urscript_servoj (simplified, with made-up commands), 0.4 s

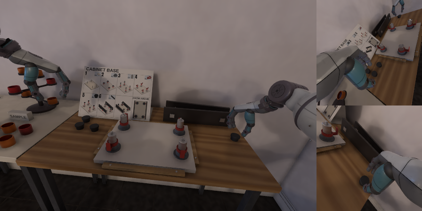R joints 118 43 -77 67 94 -60 -19, 961 -276 63, -1 1 -100, 76 65 0, 51, tips 21 23 154, 34 93 155, 9 94 155. L joints 112 91 -57 118 95 -70 7, 609 456 219, 0 1 -100, -93 38 0, 52, tips 21 -22 153, 34 -94 155, 9 -94 155. Torso joints 289. Camera 282 -114 436, 85 32 -43, 38 -93 5
right: servoj([2.0568, 0.7442, -1.3384, 1.1685, 1.6355, -1.0503, -0.3401])
right: rq_move(147)
right: set_thumb([0.021, 0.023, 0.154])
right: set_index([0.034, 0.093, 0.155])
right: set_middle([0.009, 0.094, 0.155])
left: servoj([1.9502, 1.5867, -0.9934, 2.0642, 1.6583, -1.2203, 0.1159])
left: rq_move(144)
left: set_thumb([0.021, -0.022, 0.153])
left: set_index([0.034, -0.094, 0.155])
left: set_middle([0.009, -0.094, 0.155])
set_torso([0.289])

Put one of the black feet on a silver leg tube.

right: servoj([2.0129, 0.7431, -1.3320, 1.1671, 1.6217, -1.0156, -0.3519])
right: rq_move(155)
right: set_thumb([0.021, 0.026, 0.154])
right: set_index([0.034, 0.091, 0.155])
right: set_middle([0.009, 0.092, 0.155])
